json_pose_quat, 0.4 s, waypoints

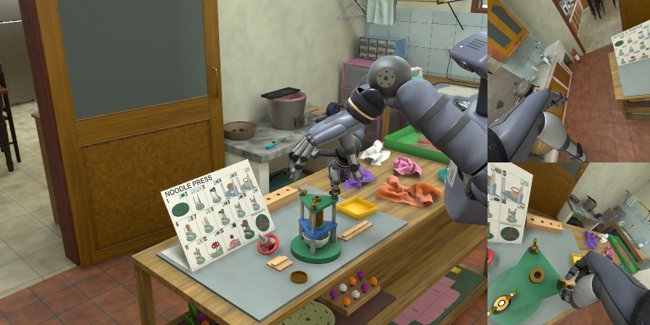R 456 -190 233, 0 0 -100, 30 -95 0, 9, tips 15 30 124, 15 64 125, 6 43 74, -10 40 66, -21 39 60. L 415 477 578, 0 0 -100, -100 0 0, 96, tips 15 12 123, 21 -106 124, 4 -106 125, -13 -107 122, -28 -104 102. Base. Camera 317 1412 978, 25 -89 -37, -97 -26 -3
{"right": {"position": [0.456, -0.190, 0.233], "rotation": [0.002, 0.988, 0.153, 0.000], "gripper": 0.009, "thumb": [0.015, 0.030, 0.124], "index": [0.015, 0.064, 0.125], "middle": [0.006, 0.043, 0.074], "ring": [-0.010, 0.040, 0.066], "little": [-0.021, 0.039, 0.060]}, "left": {"position": [0.415, 0.477, 0.578], "rotation": [0.001, 0.707, -0.707, 0.000], "gripper": 0.096, "thumb": [0.015, 0.012, 0.123], "index": [0.021, -0.106, 0.124], "middle": [0.004, -0.106, 0.125], "ring": [-0.013, -0.107, 0.122], "little": [-0.028, -0.104, 0.102]}, "base": [0.000, 0.000, 0.000]}

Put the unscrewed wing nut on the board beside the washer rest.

{"right": {"position": [0.456, -0.191, 0.225], "rotation": [0.002, 0.988, 0.154, -0.001], "gripper": 0.008, "index": [0.014, 0.064, 0.125]}, "left": {"position": [0.415, 0.475, 0.579], "rotation": [0.000, 0.707, -0.707, 0.000]}}
